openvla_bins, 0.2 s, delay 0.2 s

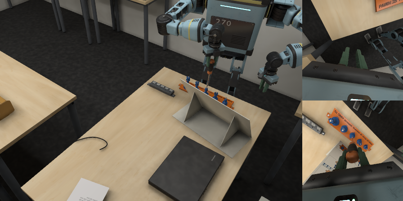R 350 -214 1535, 1 73 69, 96 -20 20, 32. L 669 -71 1580, -1 72 69, -39 -64 66, 21. Base. Camera 1898, 0 -73 -69

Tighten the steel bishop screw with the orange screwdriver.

129 128 128 127 63 69 0 128 128 128 128 128 128 49 128 128 128
